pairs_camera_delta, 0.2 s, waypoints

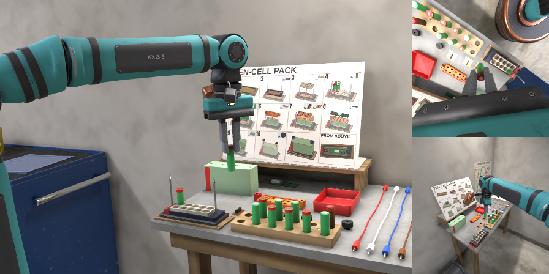R 60 24 1018, 7 98 19, -97 11 -23, 17. Base. Camera 412, -7 -98 -19

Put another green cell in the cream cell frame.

position x=-103 y=-50 z=+31 rotation rx=+0.1 ry=-0.4 rz=+0.0 grip=-6 | base forward=+1 left=+0 turn_left=+0.0
